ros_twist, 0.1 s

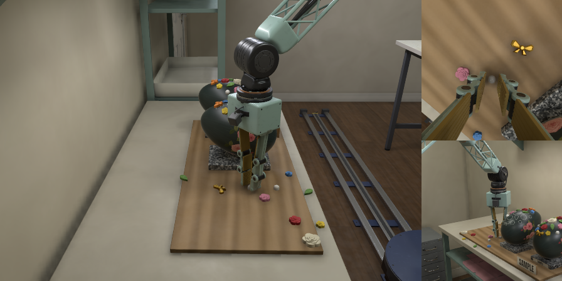R 890 362 903, 0 0 -100, 63 -78 0, 25. Base. Camera 965 1257 1446, 4 -90 -43, -100 -4 -1

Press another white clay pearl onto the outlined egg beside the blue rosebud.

twist: {linear: {x: 0.001, y: 0.001, z: -0.009}, angular: {x: 0.00, y: 0.00, z: 0.00}}
gripper: {position: 0.025}
cmd_vel: {linear: {x: 0.000, y: 0.000}, angular: {z: 0.00}}
